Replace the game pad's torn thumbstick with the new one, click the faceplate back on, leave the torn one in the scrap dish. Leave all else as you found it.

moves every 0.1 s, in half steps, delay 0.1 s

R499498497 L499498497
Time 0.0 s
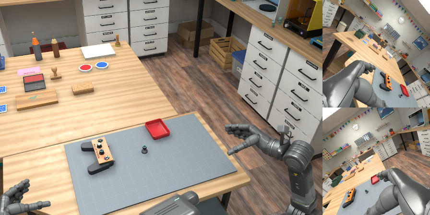C538 R563680441408539510509496600096t515488623i521606624m504606625r487607622l472604602e631737405 L413692390565524572575493434096t515512623i521394624m504394625r487393622l472396602e412753311

R501490496 L501490496e499490494
R503474492502500501500e492484509 L503472492502500501500e498470482
R505454489e488468514 L504450491e500448471
R504442491e489454512 L503440492e503434471
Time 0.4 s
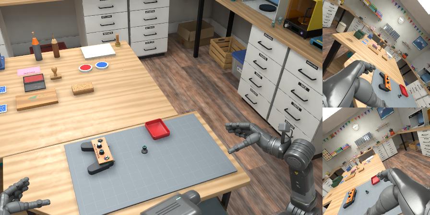C538 R563675440408538510509496600096t515488623i521606624m504606625r487607622l472604602e629734407 L414687389565524572575494434096t515512623i521394624m504394625r487393622l472396602e411747308

R502440497e495446507 L501440496e505432475
R498450499e497452501 L498450499e509442477
R497454501e498454499 L497458501e510446478
R497456501e497458498 L497460501e510448478
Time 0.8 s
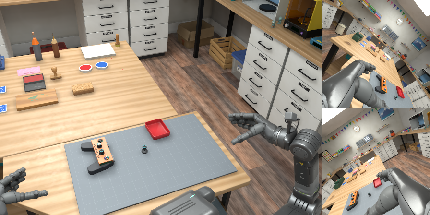C538 R564666440408538510509496600096t515488623i521606624m504606625r487607622l472604602e629725408 L414677389565524572575494434096t515512623i521394624m504394625r487393622l472396602e412737305

R496464502e494466498 L497470501e511454476
R496482502e488482499 L496486502498500499500e510468478
R494496501498500499500e492496502 L494500501
L497504501
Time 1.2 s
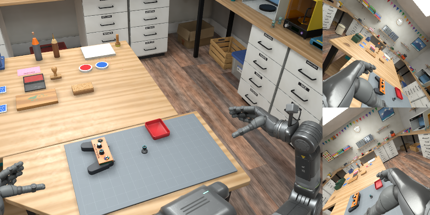C538 R563661440408538510509496600096t515488623i521606624m504606625r487607622l472604602e627719407 L413673390565524572575493434096t515512623i521394624m504394625r487393622l472396602e414728300

hold
hold
hold
B502499498
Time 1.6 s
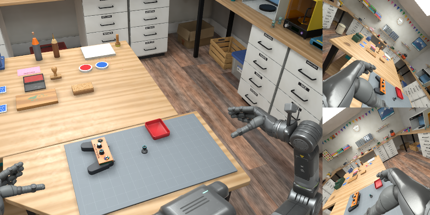C538 R563661441408539509509497600096t515488623i521606624m504606625r487607622l472604602e627719408 L413673390565524572575493434096t515512623i521394624m504394625r487393622l472396602e414728300

B511496490
B525491477
B540486464
B548482456
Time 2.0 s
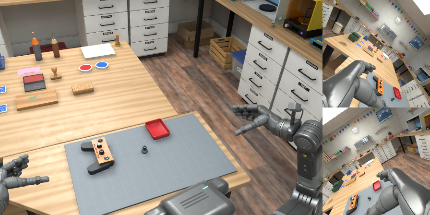C538 R568660446409538515515496599096t515488623i521606624m504606625r487607622l472604602e630719411 L415673405569524568571493430096t515512623i521394624m504394625r487393622l472396602e411728316

B551481454
B546483458
B535488468
B519493482
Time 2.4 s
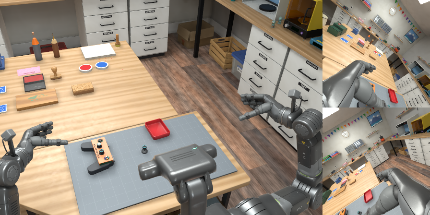C538 R576661463411539524525497597096t515488623i521606624m504606625r487607622l472604602e634719417 L420674439577524560563492423096t515512623i521394624m504394625r487393622l472396602e407728345

hold
hold
hold
hold
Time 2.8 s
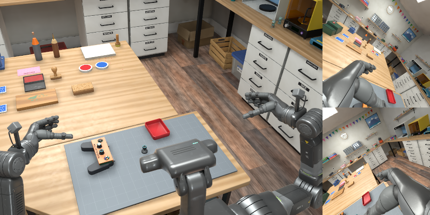C538 R579660462412538527527496596096t515488623i521606624m504606625r487607622l472604602e636719419 L422672441578524558561493421096t515512623i521394624m504394625r487393622l472396602e406728353

hold
hold
hold
hold
